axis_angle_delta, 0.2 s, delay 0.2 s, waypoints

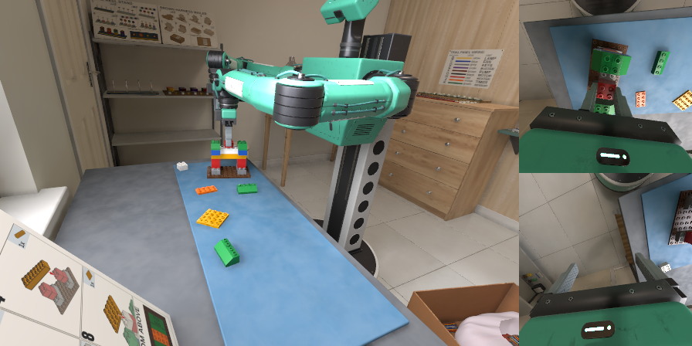R 464 -320 192, 0 -1 -100, 18 98 -1, 110. L 501 -46 134, -1 1 -100, 26 97 0, 30. Base. Camera 776 788 401, -40 -82 -40, -91 42 6

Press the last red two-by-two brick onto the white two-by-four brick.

right position: 0.0 0.1 0.0; rotation: 0.12 -0.90 0.42 0.1
left position: -0.1 -0.2 -0.1; rotation: -0.45 -0.47 -0.76 0.6; gripper: 1.8
base: 0.1 0.0 -0.1
